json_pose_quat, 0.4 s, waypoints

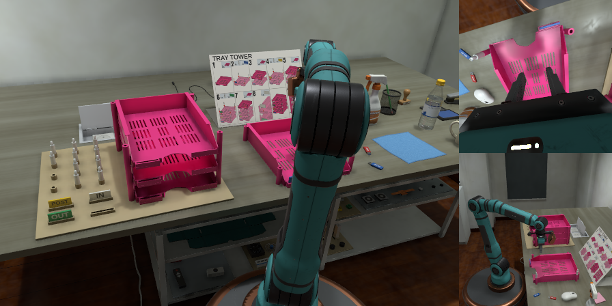R 367 -244 188, 0 -1 -100, 14 99 -1, 42. Camera -483 514 734, 75 -41 -52, -46 -89 4
{"arm": {"position": [0.367, -0.244, 0.188], "rotation": [0.002, -0.071, -0.997, 0.004], "gripper": 0.042}}

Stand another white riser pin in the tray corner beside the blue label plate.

{"arm": {"position": [0.438, -0.091, 0.216], "rotation": [-0.001, -0.071, -0.997, -0.001]}}
